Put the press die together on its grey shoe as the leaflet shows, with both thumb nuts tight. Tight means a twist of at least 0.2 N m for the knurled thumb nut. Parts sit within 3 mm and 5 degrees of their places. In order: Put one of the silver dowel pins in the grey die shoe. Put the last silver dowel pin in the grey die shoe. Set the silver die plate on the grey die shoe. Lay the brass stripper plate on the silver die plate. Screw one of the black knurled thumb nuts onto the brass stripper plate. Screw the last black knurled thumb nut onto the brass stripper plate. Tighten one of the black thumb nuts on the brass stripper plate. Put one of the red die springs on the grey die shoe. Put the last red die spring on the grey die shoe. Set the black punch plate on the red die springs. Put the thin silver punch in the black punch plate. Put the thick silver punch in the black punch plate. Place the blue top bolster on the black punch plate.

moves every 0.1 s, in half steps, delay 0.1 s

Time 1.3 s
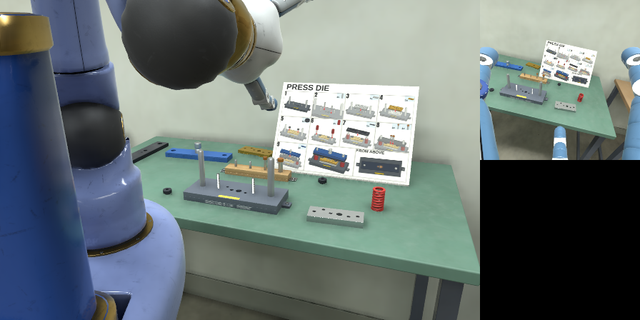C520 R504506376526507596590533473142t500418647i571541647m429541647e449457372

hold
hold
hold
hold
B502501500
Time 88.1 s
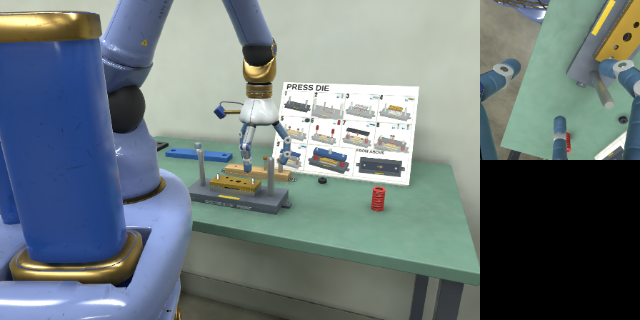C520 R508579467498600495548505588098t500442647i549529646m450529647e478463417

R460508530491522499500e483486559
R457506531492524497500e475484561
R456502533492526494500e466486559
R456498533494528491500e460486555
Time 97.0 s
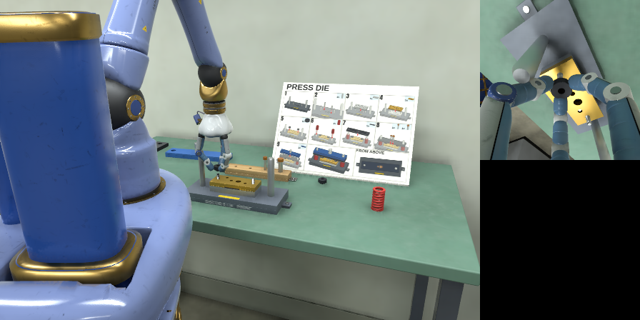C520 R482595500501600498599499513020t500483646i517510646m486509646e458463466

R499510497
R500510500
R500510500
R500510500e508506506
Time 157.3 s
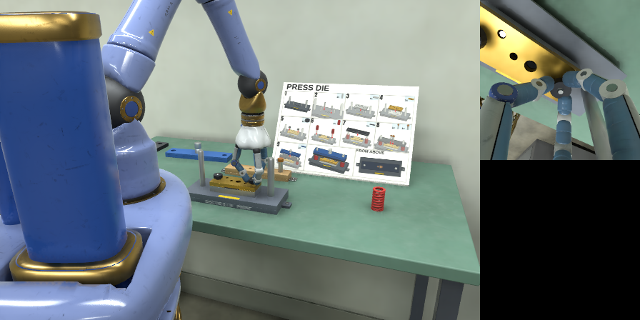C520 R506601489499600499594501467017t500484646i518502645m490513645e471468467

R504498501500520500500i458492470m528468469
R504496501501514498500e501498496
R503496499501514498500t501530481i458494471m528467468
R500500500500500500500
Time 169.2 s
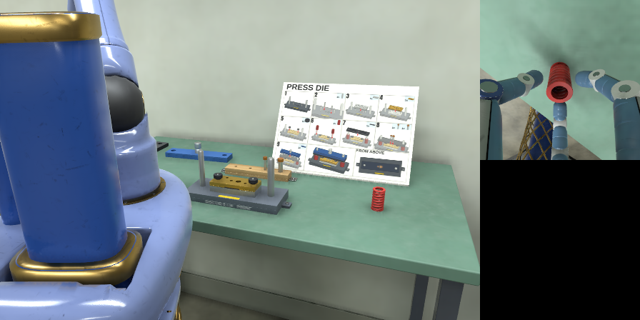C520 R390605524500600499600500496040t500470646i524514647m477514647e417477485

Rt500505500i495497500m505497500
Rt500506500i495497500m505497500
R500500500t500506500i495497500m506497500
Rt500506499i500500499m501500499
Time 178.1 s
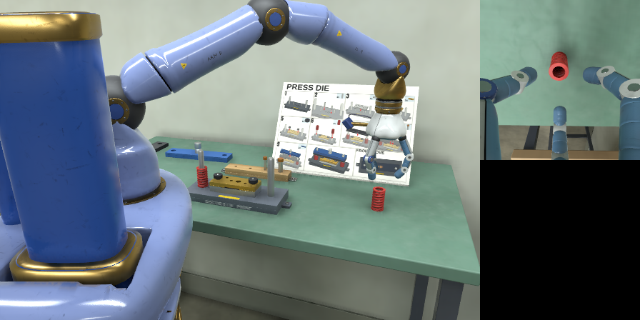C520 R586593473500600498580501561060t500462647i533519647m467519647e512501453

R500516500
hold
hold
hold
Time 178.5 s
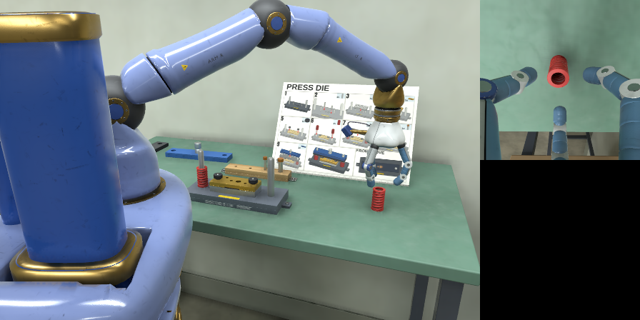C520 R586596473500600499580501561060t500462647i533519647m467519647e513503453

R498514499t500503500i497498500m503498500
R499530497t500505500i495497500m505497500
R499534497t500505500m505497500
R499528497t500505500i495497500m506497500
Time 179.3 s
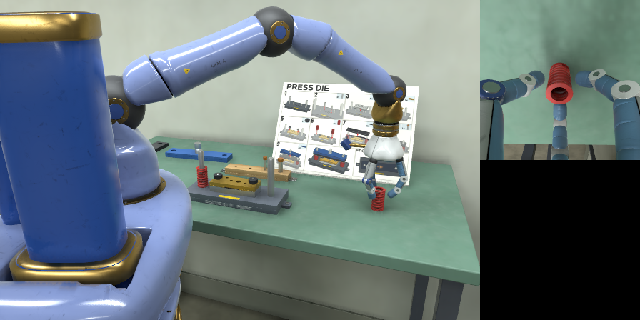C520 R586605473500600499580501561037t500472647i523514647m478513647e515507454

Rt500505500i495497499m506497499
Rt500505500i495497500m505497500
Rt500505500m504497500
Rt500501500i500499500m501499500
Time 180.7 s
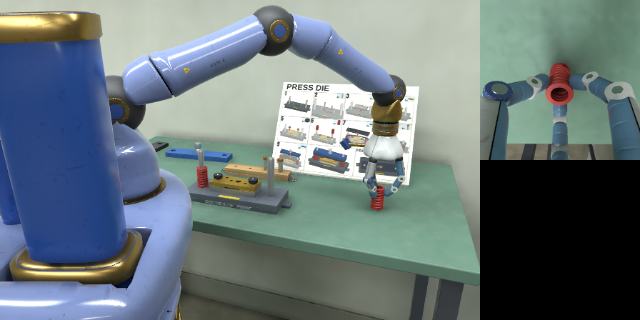C520 R585602473500600499580500561024t500479646i518510646m484510646e513502454

R425426514
R409428515
R403432518
R398436517
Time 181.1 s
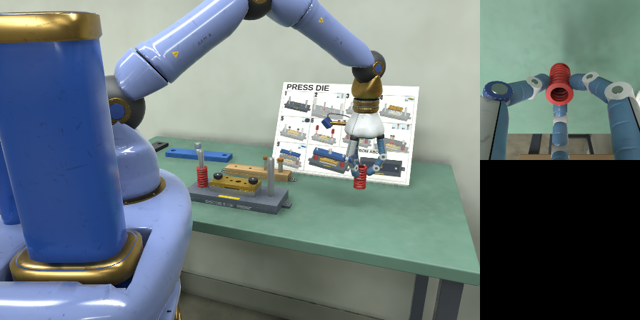C520 R571589475501600499579499561024t500479646i518510646m484510646e503487454

R397440519
R395444518
R393448518
R390452519499498504500
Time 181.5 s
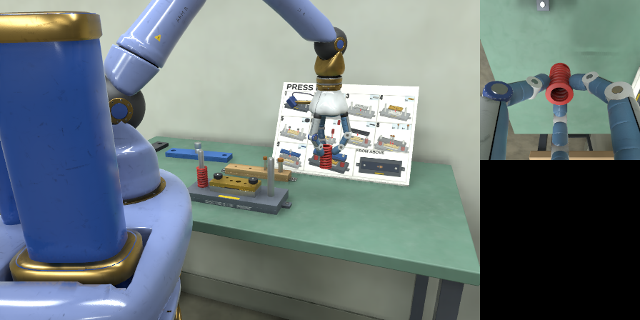C520 R549576479502600499579499561024t500479646i518510646m484510646e485470452

R391456520
R398468517
R409482515
R439504511
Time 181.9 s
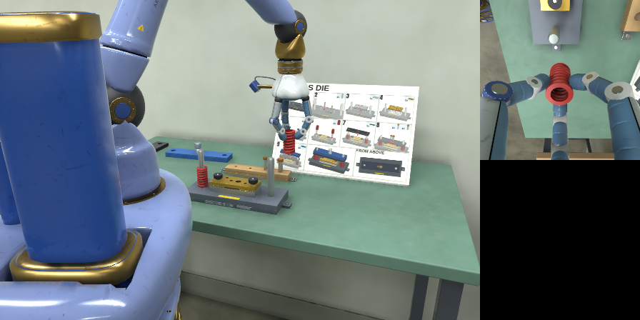C520 R527568483501600499579500561024t500479646i518510646m484510646e468460448

R468518507
R488518504
hold
hold
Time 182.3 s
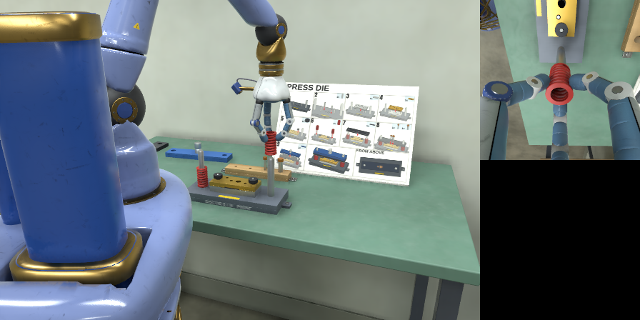C520 R518570484500600499579501561024t500479646i518510646m484510646e464458448

R500498500
R500500500
R502510501499500502500
R503522502
R503528502
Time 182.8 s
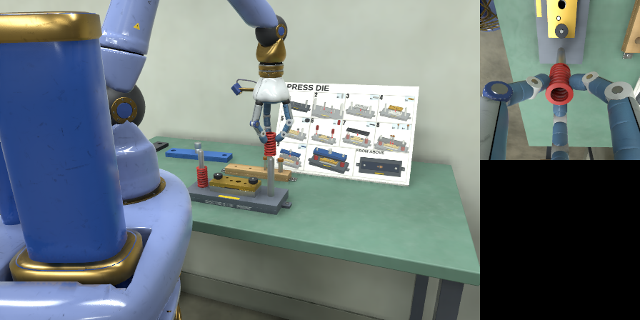C520 R518571484499600498579502561024t500479646i518510646m484510646e466459449

R500530500e520508506
R500546500e529514510
R500564500
R500574500
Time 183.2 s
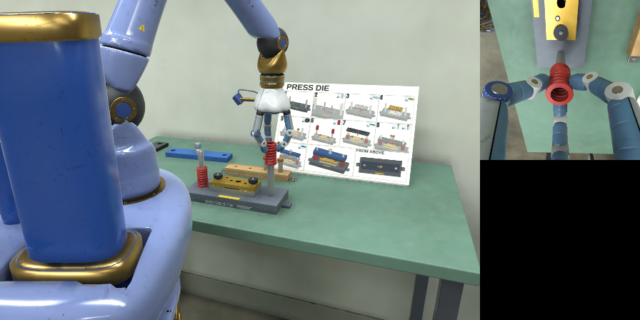C520 R518580485499600498579502561024t500479646i518510646m484510646e472462452

R500572500498500499500
R498564499
R498552499
R498534499
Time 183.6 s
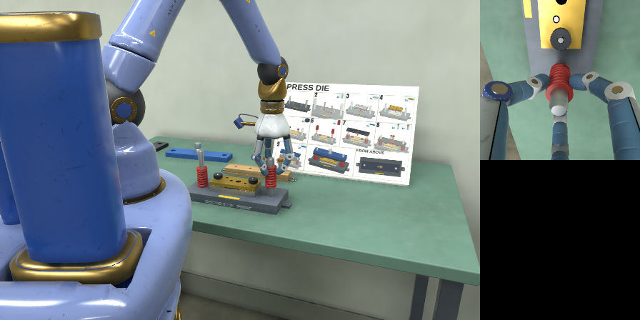C520 R518594485499600497579503561024t500479646i518510646m484510646e478467457

R500520500
R500510500
hold
hold
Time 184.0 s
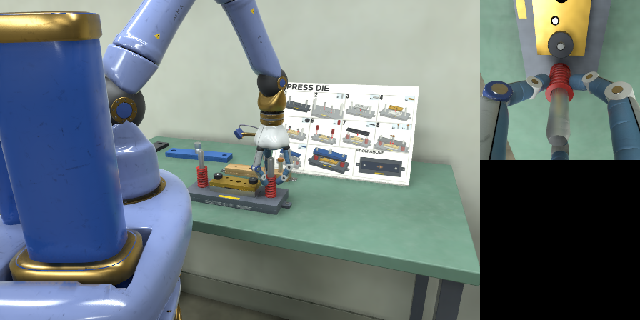C520 R518599484499600497579502561024t500478646i518510646m484510646e481470459

Rt500510496i488494495m511493495
Rt500503499i496498499m504498499
Rt500499500i501500500m499500500
Rt500499500i501500500m499500500
Rt500498500i501501500m499501500
Rt500498500i502501500m498501500
Rt500494500i505503500m494504500
Rt500496500i505503500m494504500
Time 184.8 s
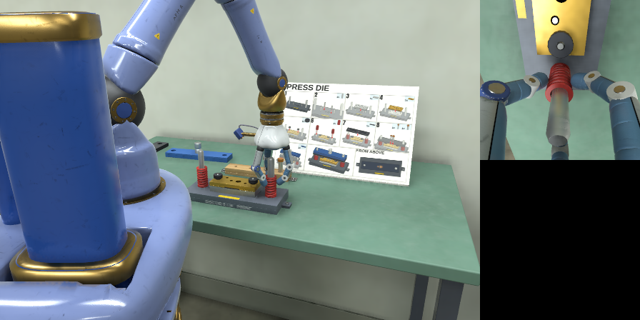C520 R518599485499600498579502561033t500474647i521512646m480512647e481470459

Rm495503500
hold
hold
hold
R500480500t500494500i504503500m495502500
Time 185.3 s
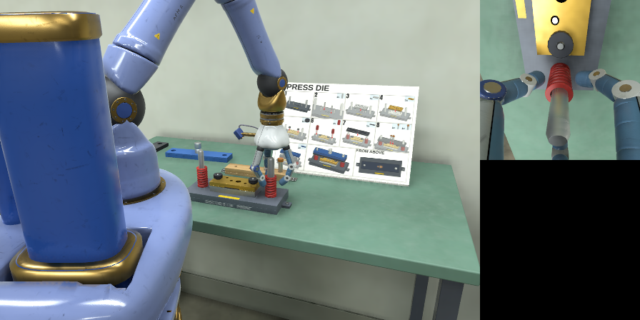C520 R518599485499600498579502561041t500472647i525514646m475515647e481470459

R500456500t500490500i508505500m492504500
R498434499
R500424500
R500428500
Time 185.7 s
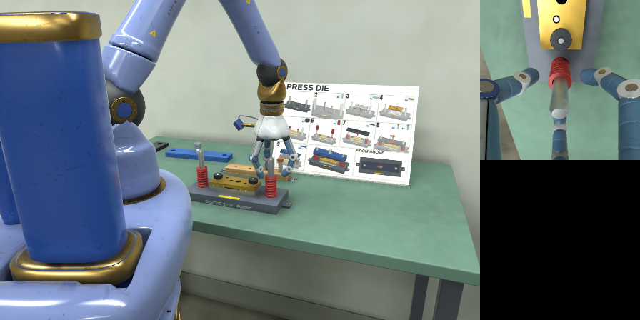C520 R518589484500600498579502561058t500462647i532519646m468518647e474464454

R500440500m499501500
R502456501
R502472501
R500486500
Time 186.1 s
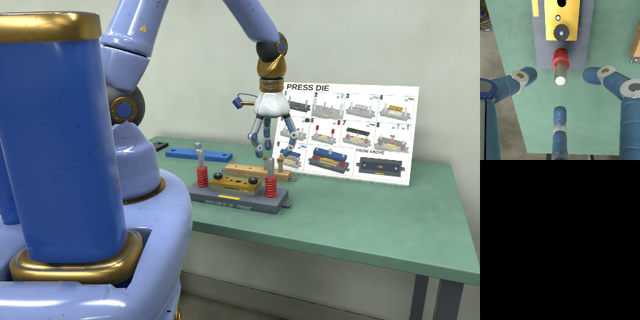C520 R518578484500600498579502561060t500462647i533519646m467519647e469461451

hold
hold
hold
B503502500
B511508500
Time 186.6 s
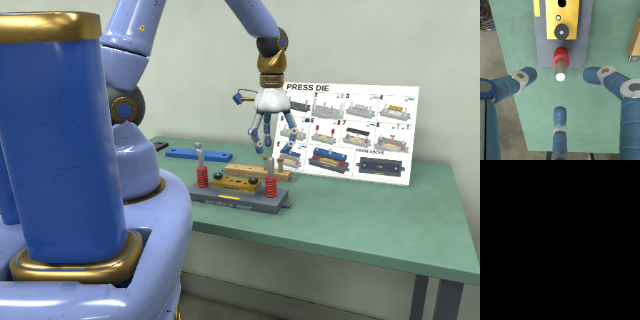C520 R518576484499600497579502561060t500462647i533519646m467519647e468460450

B522516500
R497500505500500500500 B528521500
B529521500
B523517500
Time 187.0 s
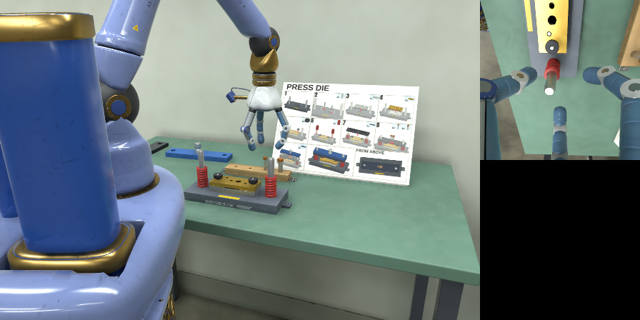C520 R511576494499600498579502561060t500462647i533519646m467519647e461460461

B512509500
hold
hold
hold
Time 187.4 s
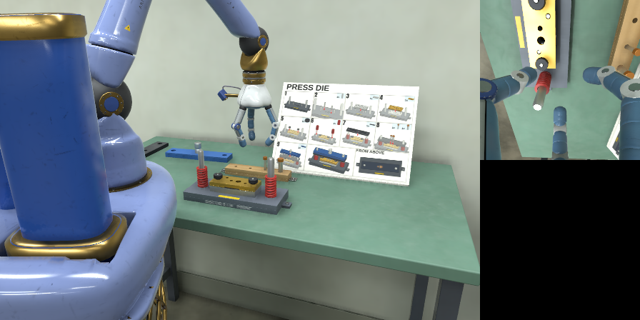C520 R508576499499600498579502561060t500462647i533519646m467519647e459460465

hold
hold
hold
hold
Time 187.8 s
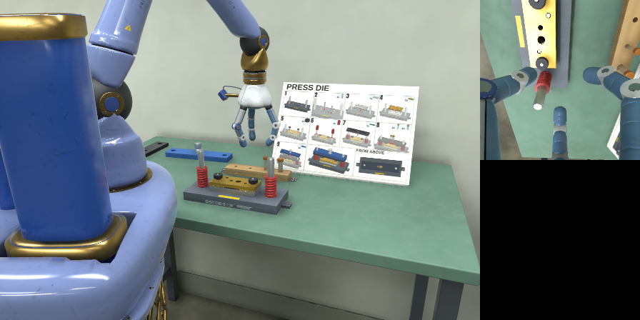C520 R508576499499600498579502561060t500462647i533519646m467519647e458460465

R482502522501504498500t500499500i501501500m499501500
R461506546503508495500t500493500i506503500m494504500
R443510568507512493500t500488500i511506500m489506500
R434512581510516492500t500484500i514508500m486508500
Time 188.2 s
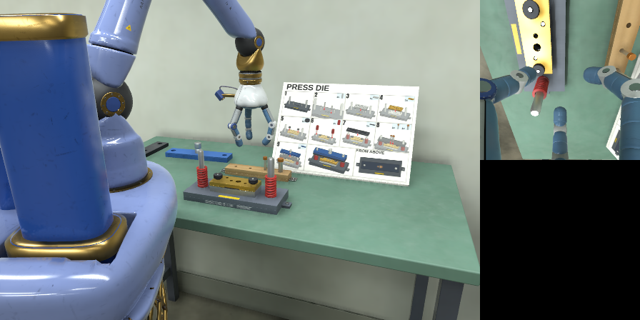C520 R505577503501600499581500559064t500460647i534520646m466520647e457460466

R429514589513520492500t500483500i516509500m484509500
R426514590516524494500t500482500i516509500m484509500
R424516589517524497500t500486500i513508500m487507500
R425516587517524500500
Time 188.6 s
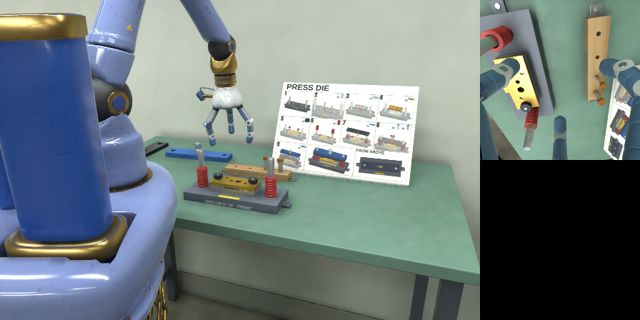C520 R488580524507599508589490544111t500435647i555532647m445532647e449460473

R425516587516524501500m496502499
R424516586517524504500
R422518585515524506500i501500500
R422520585514524507500
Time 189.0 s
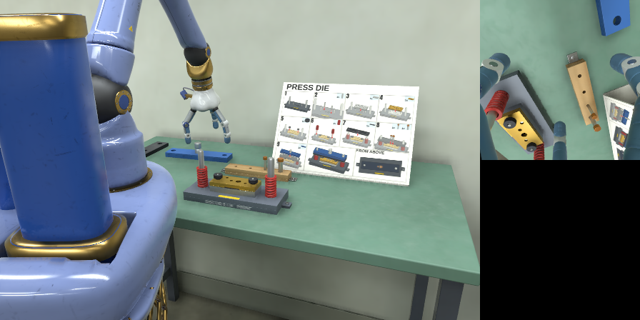C520 R471584542508598517596488527123t500430647i560535647m440535647e444463482

R420520584510526510500
R420520581506526512500
R417520581504526512500
R418520580499526512500
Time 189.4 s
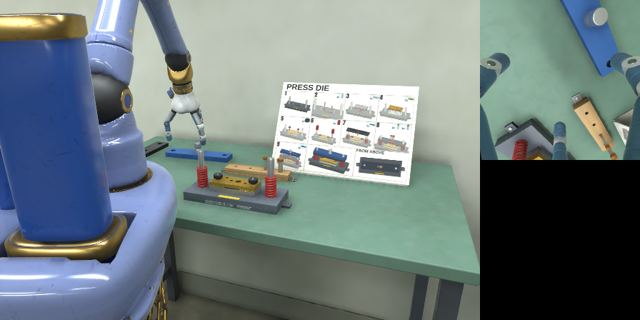C520 R456588558505598521599492510124t500430647i561535647m439535646e438467491

R417522578498526511500
R416524576495526511500
R413526576490528510500e459558559
R412528575487528508500
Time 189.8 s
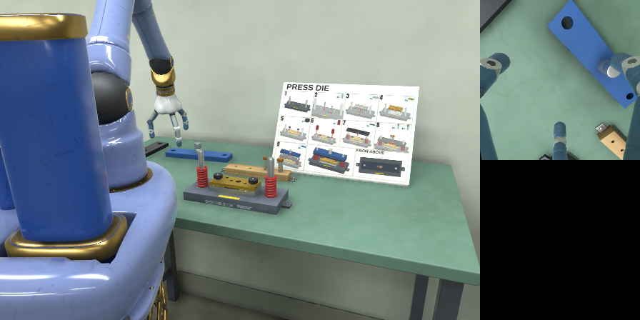C520 R438593574502598518600500490124t500430647i561535647m439535646e429476503

R411530572484528506500
R412534568483528503500
R419538558484526501500
R428540548487522501500
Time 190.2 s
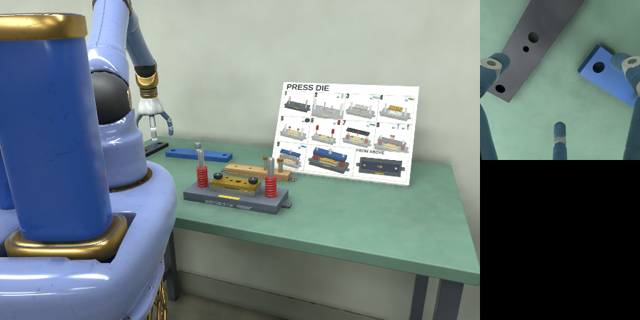C520 R417600590500600504594501467124t500430647i561535647m439535646e415499518

R452536530493514500500
R477532516497508501500
R494520505
hold
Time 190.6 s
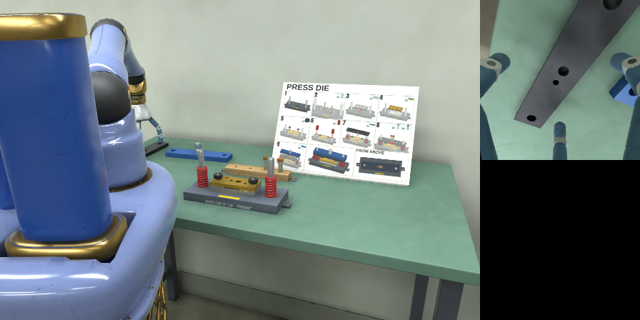C520 R408607595501600498591498458124t500430647i561535647m439535646e412511523

hold
hold
hold
R503514499
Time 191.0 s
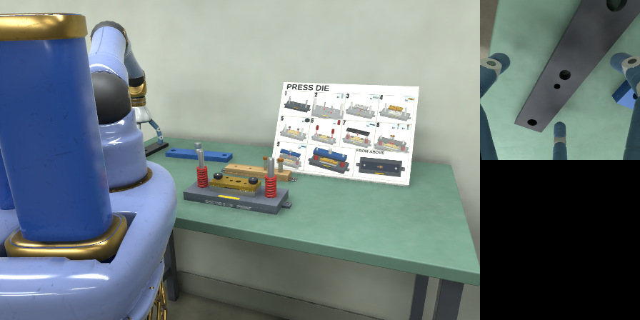C520 R408608595501600498591499458124t500430647i561535647m439535646e412511523

R506526499
R504530501
R503524499
R501516498
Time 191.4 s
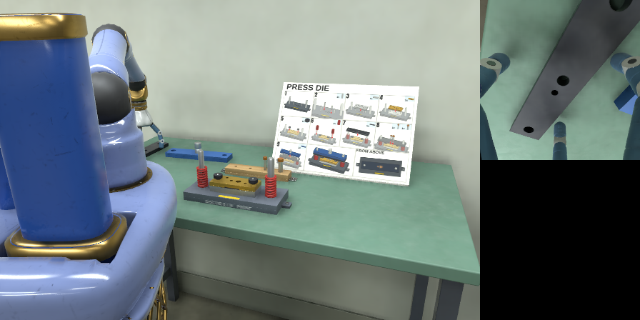C520 R409612596501600498591499458124t500430647i561535647m439535646e412514524

R500504500
hold
hold
Rt500517501m507496500
Rt500530502i496497500
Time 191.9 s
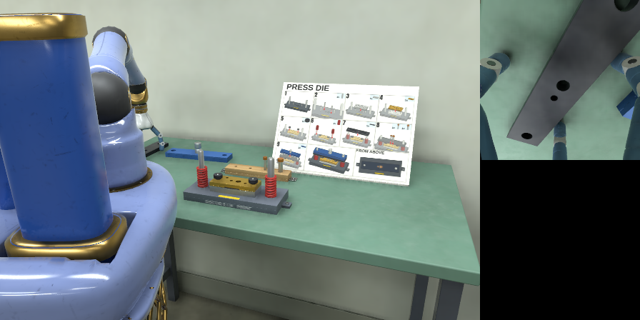C520 R409614595501600498591499458123t500431647i561535647m439535646e412515524

Rt500526503i492495500m506497500
R503504499498500499500t500533496m506496501
Rt500535489i492495500m507494501
Rt500535485i492494499m507493501
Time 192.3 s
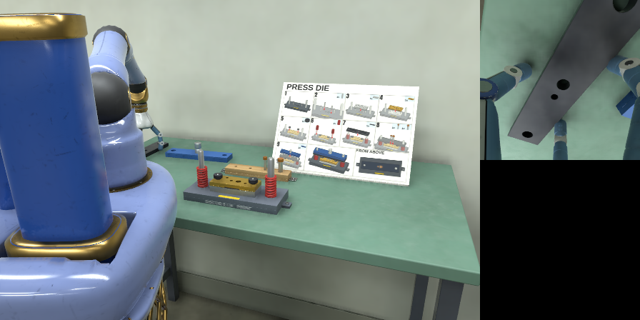C520 R409614596500600499591500458096t500460649i556533647m445532646e413514524

R501502498t500532482i492493499m506492500
Rt500531483i492488500m505488501
Ri492482501m504483501
Ri492477502m505479501
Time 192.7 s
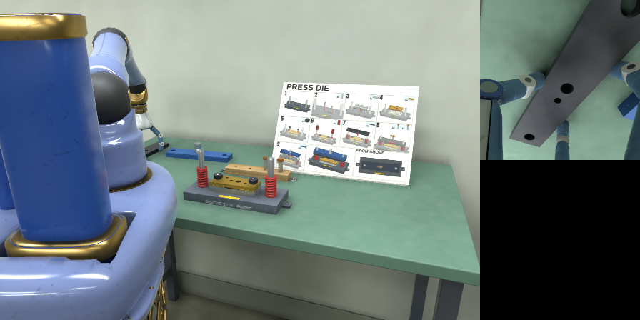C520 R408614596501600498591498458088t500473644i553538645m447536646e412515524

Rm507478500
hold
Rt500506499i499493501m499496501
Rt500495503i497492501
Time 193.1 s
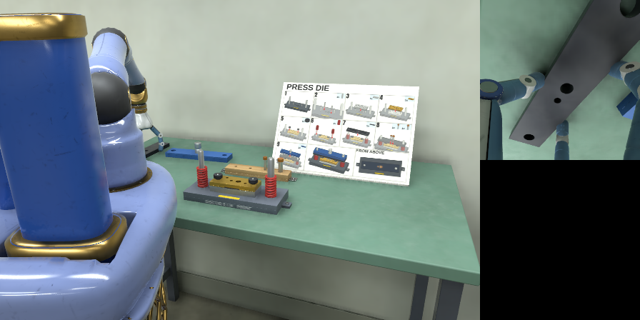C520 R409614596502600498591498458088t500472645i553537646m447536646e412515524

Rt500495502
Rm498497500
hold
hold
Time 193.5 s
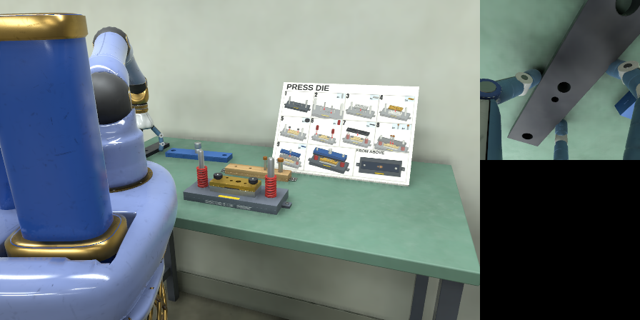C520 R409614595501600498591498458091t500467646i552534646m445534647e413515524

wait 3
Ri501497500
Rt500512496i484487500m517488500
Rt500524490i466476495m534478496
Rt500533484i454469487m546471489
Rt500533483i462470488m535472490
R498500499t500541479i473468488m525470489
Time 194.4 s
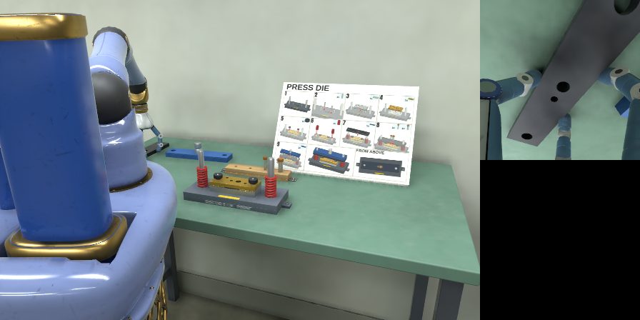C520 R409614595501600498591498458068t500468646i535531646m465531646e412515524

Rt500538482i483467490m516468491
R500500500i484465490m515466491
R501500498i485465490m514466491
Rt500539481i487465490m513466491
